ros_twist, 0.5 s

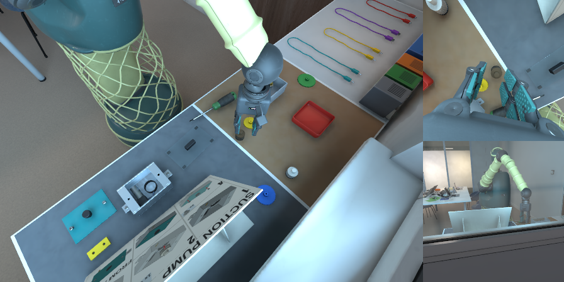R 839 -116 91, 2 -3 -100, -88 -48 0, 40. Camera 960 -454 645, -28 37 -89, 80 60 -1

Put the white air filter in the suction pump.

twist: {linear: {x: 0.188, y: -0.017, z: 0.023}, angular: {x: -0.36, y: -0.36, z: 1.01}}
gripper: {position: 0.040}
